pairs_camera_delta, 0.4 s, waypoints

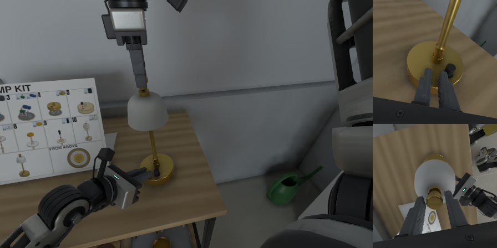R -97 -100 339, 0 80 59, 20 58 -79, 32. L -123 148 471, 47 -2 88, 84 33 -44, 12. Base. Head -34 36. Camera 1245, 0 -81 -59

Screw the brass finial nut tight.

R: position x=+0 y=+2 z=+2 rotation rx=+0.0 ry=-34.1 rz=-24.9 | L: position x=-1 y=+8 z=+5 rotation rx=-1.4 ry=-0.4 rz=+0.5 | base forward=+0 left=+0 turn_left=+0.0
